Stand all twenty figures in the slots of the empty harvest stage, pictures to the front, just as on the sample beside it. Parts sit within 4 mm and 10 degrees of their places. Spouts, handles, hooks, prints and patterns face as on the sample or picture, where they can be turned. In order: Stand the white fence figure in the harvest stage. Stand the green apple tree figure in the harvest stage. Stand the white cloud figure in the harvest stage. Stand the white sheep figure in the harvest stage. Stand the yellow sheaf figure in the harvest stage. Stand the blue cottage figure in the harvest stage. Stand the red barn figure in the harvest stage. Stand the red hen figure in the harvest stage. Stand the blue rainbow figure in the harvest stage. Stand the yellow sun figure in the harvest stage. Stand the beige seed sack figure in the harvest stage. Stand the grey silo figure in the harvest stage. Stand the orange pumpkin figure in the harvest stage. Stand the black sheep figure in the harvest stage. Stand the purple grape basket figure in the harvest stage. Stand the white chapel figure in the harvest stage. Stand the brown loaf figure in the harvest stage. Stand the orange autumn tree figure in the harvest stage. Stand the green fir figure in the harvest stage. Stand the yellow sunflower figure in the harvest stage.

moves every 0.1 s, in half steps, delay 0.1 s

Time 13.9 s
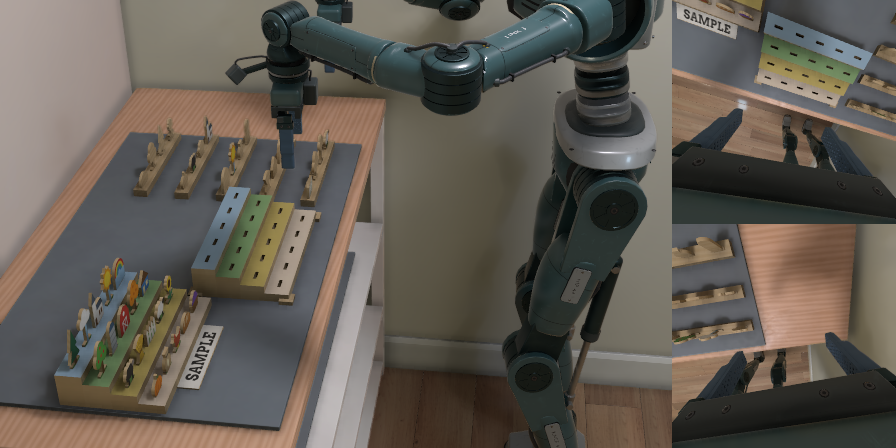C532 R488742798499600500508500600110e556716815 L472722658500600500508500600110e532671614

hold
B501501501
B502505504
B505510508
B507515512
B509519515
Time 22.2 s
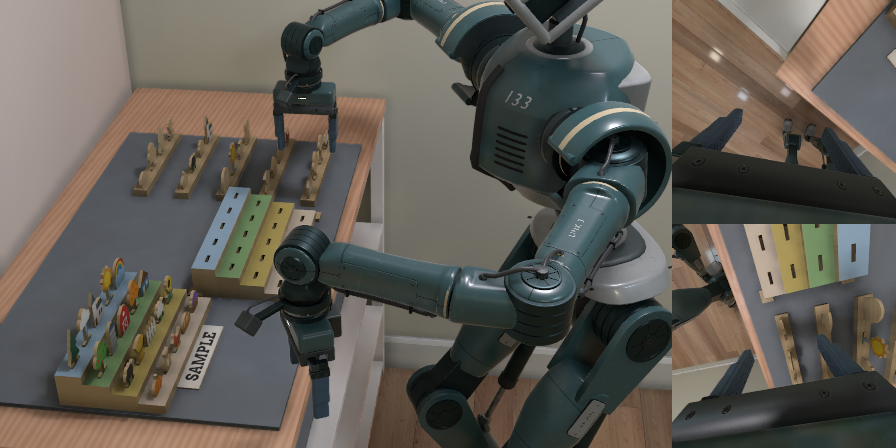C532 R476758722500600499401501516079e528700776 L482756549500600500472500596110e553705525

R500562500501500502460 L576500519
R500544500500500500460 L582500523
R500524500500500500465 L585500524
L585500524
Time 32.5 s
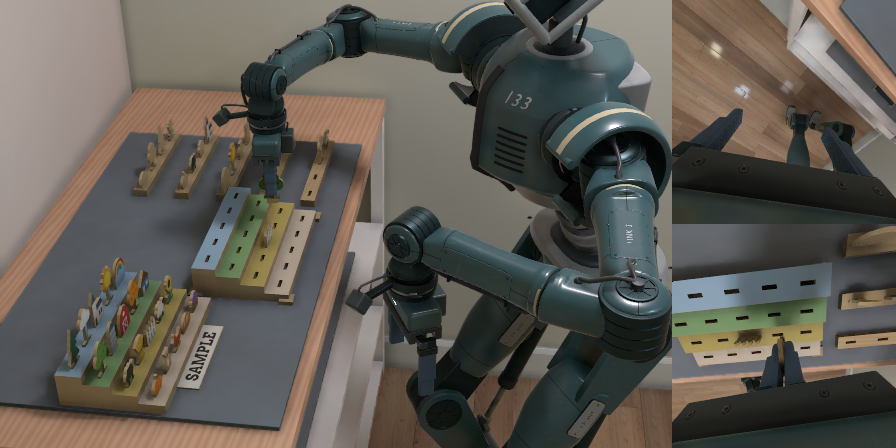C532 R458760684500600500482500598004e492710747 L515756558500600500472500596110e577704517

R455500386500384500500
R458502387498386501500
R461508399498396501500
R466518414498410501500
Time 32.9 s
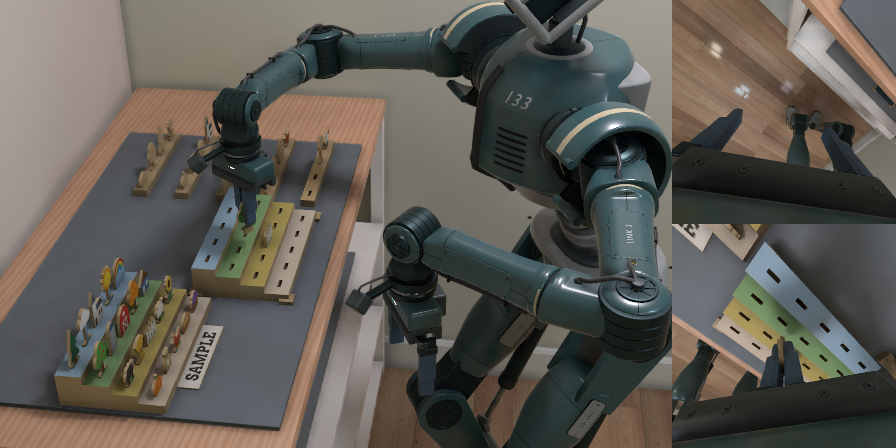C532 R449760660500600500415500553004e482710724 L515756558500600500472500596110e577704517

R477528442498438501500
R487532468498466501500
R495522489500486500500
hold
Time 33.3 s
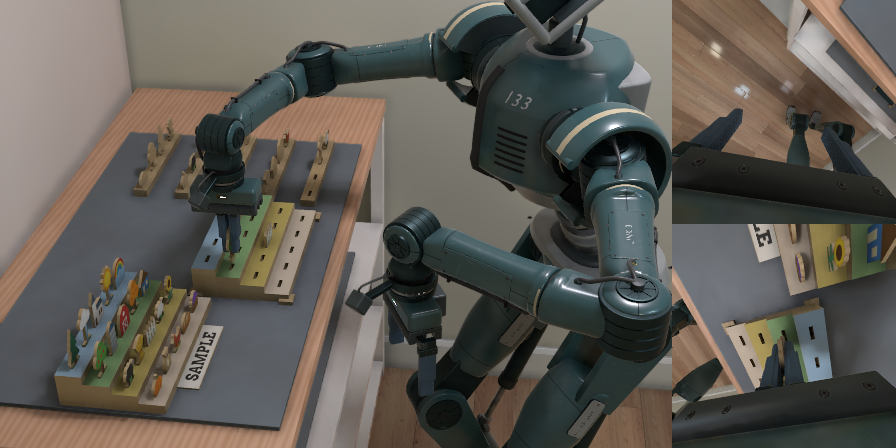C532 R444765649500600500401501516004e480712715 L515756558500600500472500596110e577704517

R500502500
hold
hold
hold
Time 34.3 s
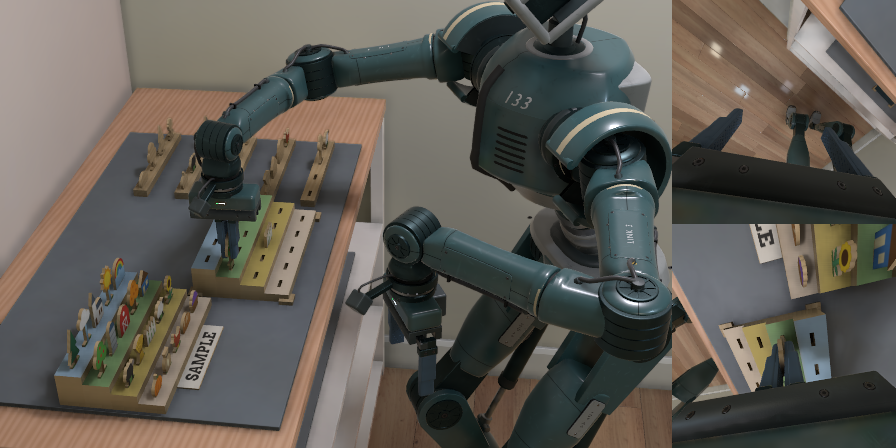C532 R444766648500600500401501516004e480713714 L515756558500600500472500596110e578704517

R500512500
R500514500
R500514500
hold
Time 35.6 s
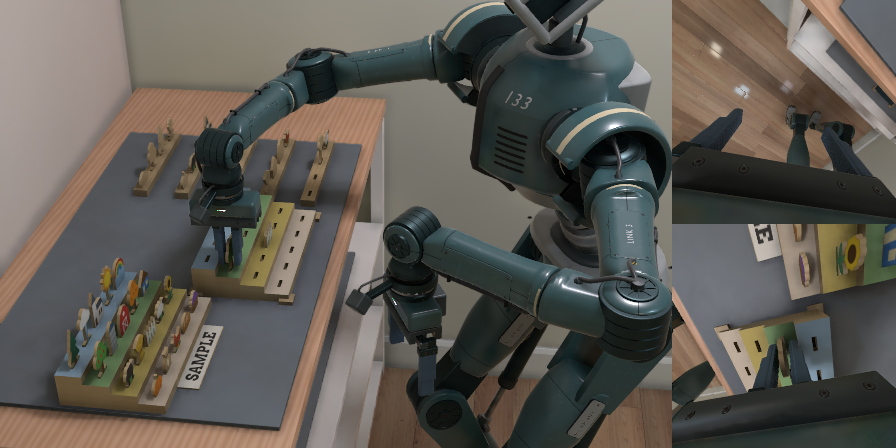C532 R444769649500600500401501516015e480714714 L515756558500600500472500596110e578704517

R501442502500502500500
R503420505500506500500
R509428524500520500500
R519456553500544500500
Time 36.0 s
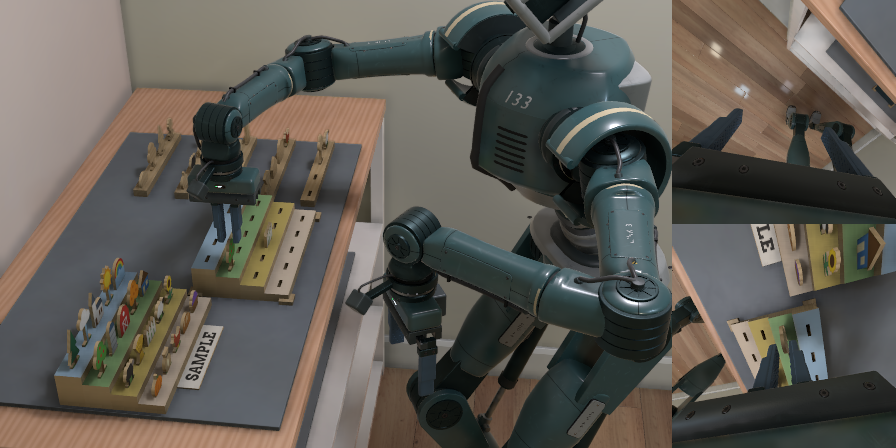C532 R445755651500600500402500522015e480707717 L515756558500600500472500596110e578704517

R530484586500572500511
R537496611500594500500e535500612
R543500623500606500500
R546500629500610500500
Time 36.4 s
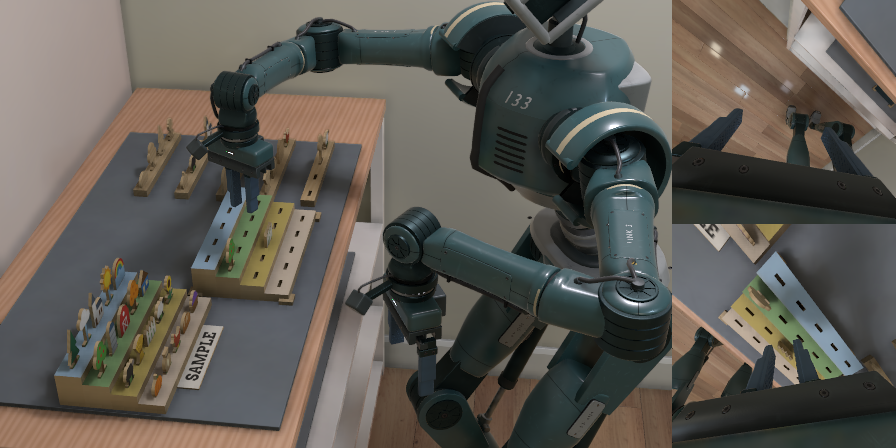C532 R452752672499600499434500575026e487707739 L515756558500600500472500596110e578705517

R546500629501612497500
R546502629501612497500
R547502631502612499500
R548500630502612499500
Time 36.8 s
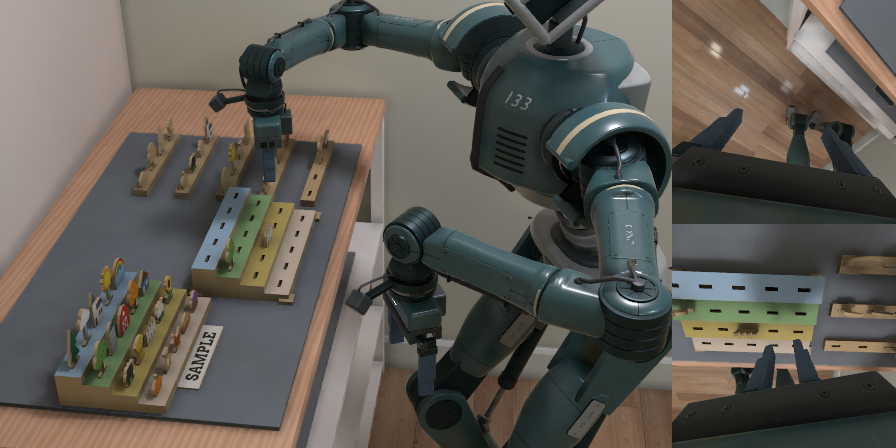C532 R463753703499600500520500598026e504706762 L515756558500600500472500596110e578705517

R546500629500612500500
R545502627500610500500
R546500629499610498500
R546500629501610497500
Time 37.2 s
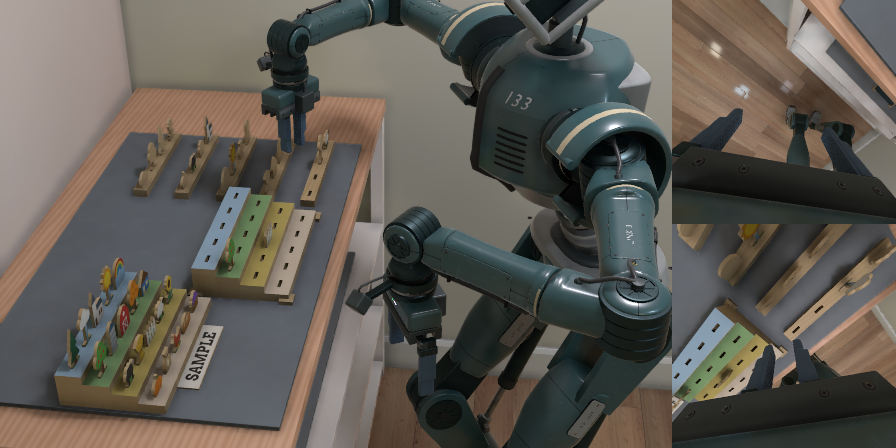C532 R472753727499600500579501561026e528700777 L515756558500600500472500596110e578705517

R545514623502606499500
R541534614502598499500e594476520
R532544591500578500500e569484509
R520542557500550500500
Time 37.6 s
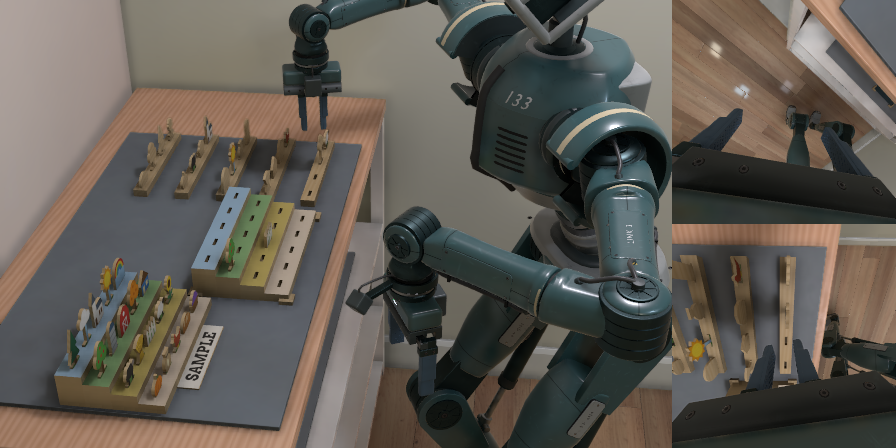C532 R480759750500600500600500495026e548694781 L515756558500600500472500596110e578704517

R511532528502524499500
R502514510
hold
R500500500500500500500
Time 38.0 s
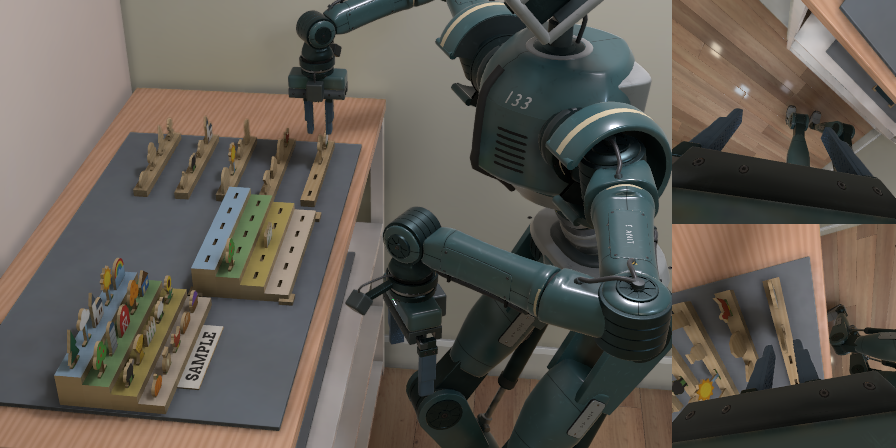C532 R482763754500600500599500484026e550693781 L515756558500600500472500596110e578704517

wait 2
R500528500
R500554500
R500562500
R500552500501500502489
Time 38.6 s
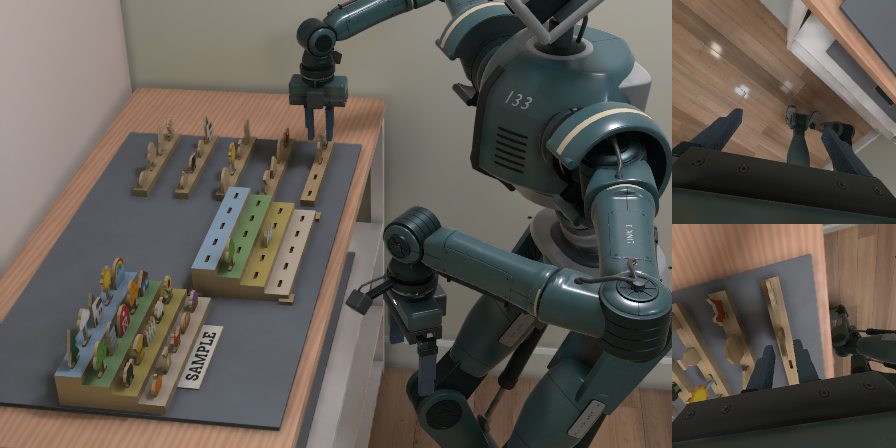C532 R482770754500600500599500485026e548693781 L515756558500600500472500596110e577704517

R500536500
R500520500500500500480
R500508500
hold
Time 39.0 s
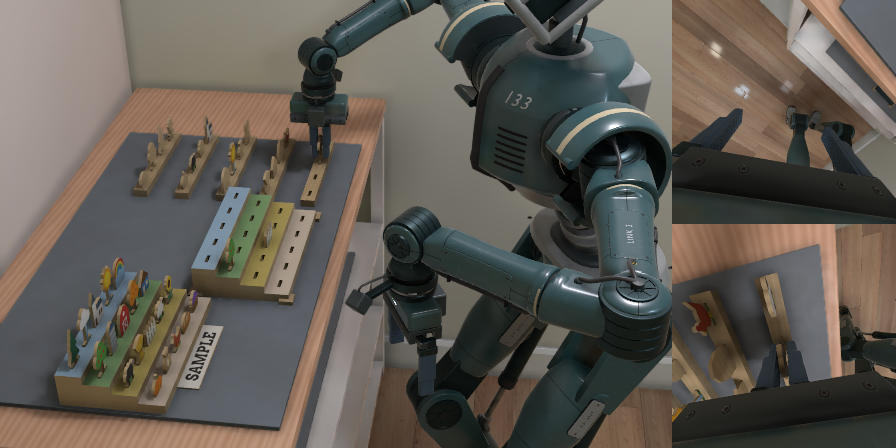C532 R482777754500600500599500484005e546694781 L515756558500600500472500596110e577704517

hold
R499498498
R499480498
R497454495500494500500
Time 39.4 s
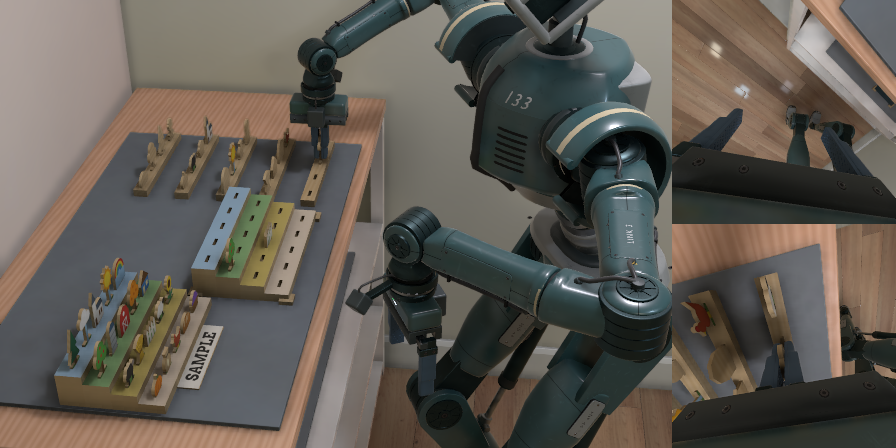C532 R481775754500600500599500484004e546694781 L515756559500600500472500596110e577704517

R488426475500476500500
R475414452500454500500
R459434424500424500500
R449462402499402498500
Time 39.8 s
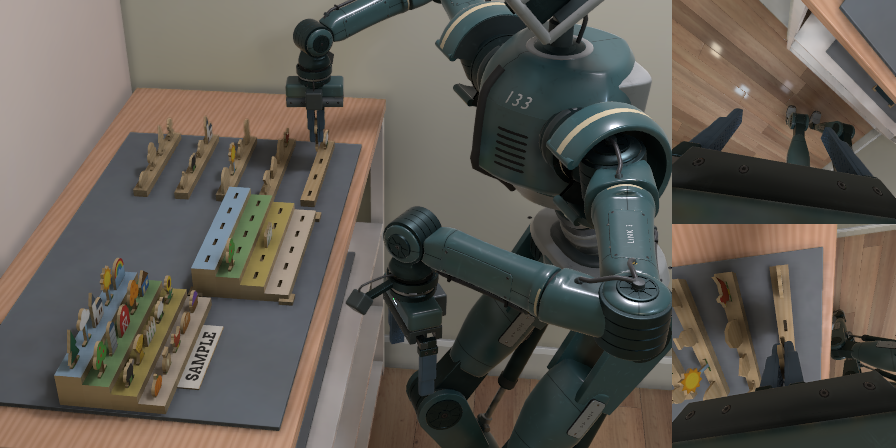C532 R478761747499600501600501508004e542695780 L515756558500600500472500596110e577704517

R442486388499390498500
R441496384500386500500
R442500383498384501500e393534451
R443502385498384501500e397524441
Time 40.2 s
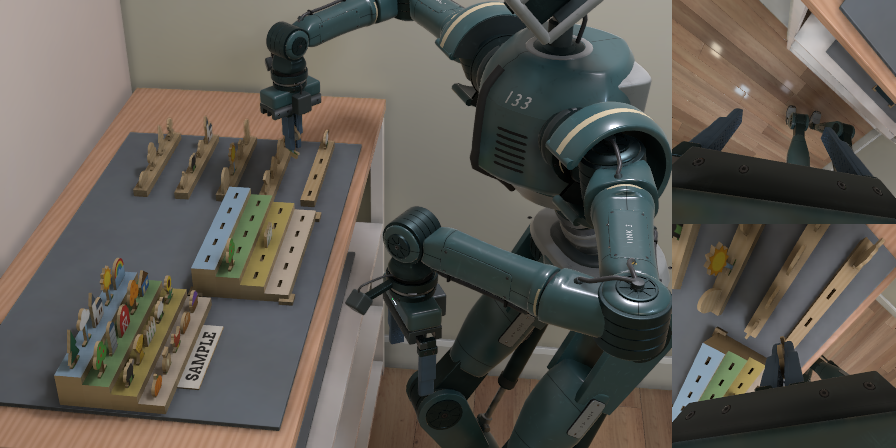C532 R466758723500600500563500578004e519703772 L515756558500600500472500596110e577704517

R441500386498384501500e397518427
R441500386500384500500
R443500385500384500500
R442500383498384501500
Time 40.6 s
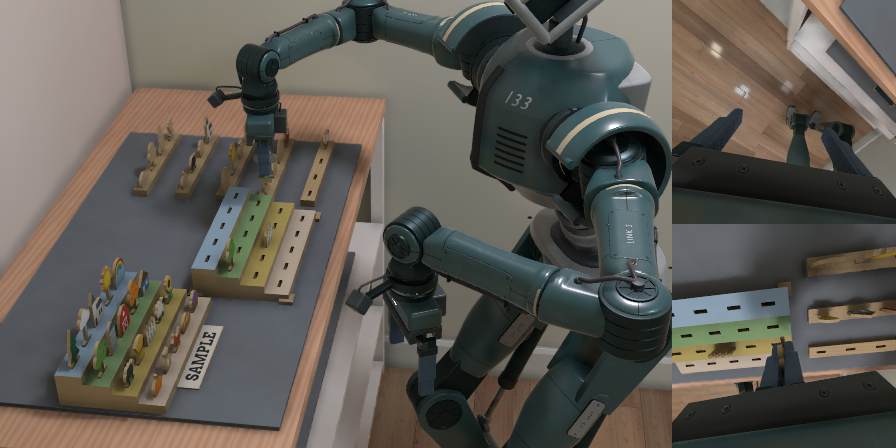C532 R454758699500600500482500598004e498707755 L515756558500600500472500596110e577704517

R442500383498384501500
R443502385498386501500e439500396
R448504396499394503500e450494400
R456508412499410503500
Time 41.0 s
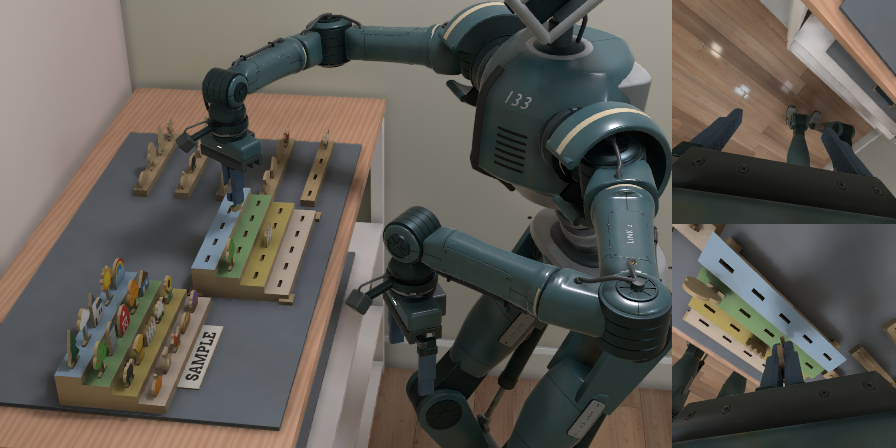C532 R442758675501600500415501553004e484708733 L515756558500600500472500596110e577704517

R470518441498438501500
R483526468498466501500
R493520490498486501500
R497508499
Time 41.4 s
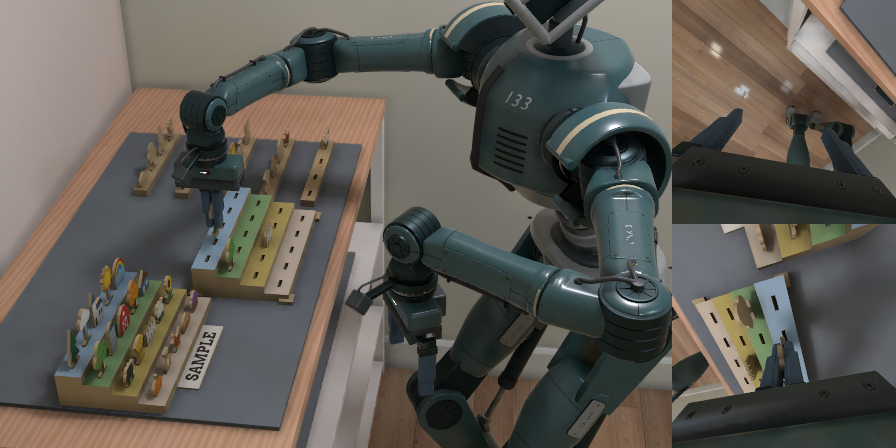C532 R436762664500600500401500516004e481709724 L515756558500600500472500596110e577705517

hold
R500500500
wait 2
R499502498
R499504498
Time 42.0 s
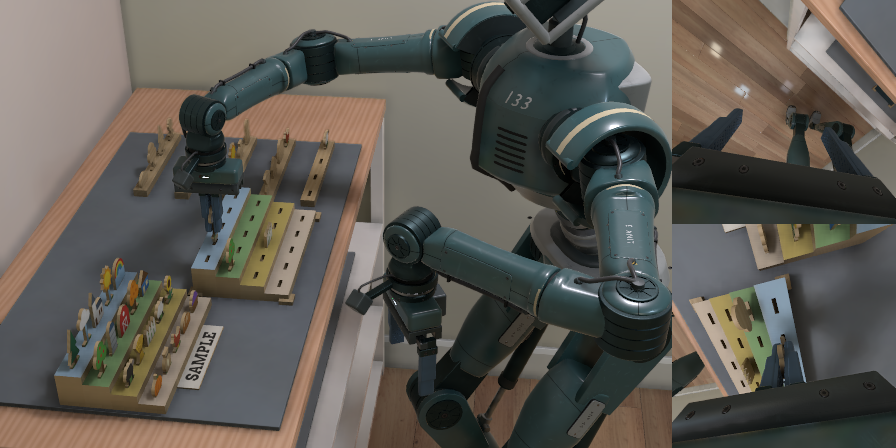C532 R436762663500600499401500516004e481709724 L515756558500600500472500596110e578705517

R499504498
R500504500
R500508500
R500512500
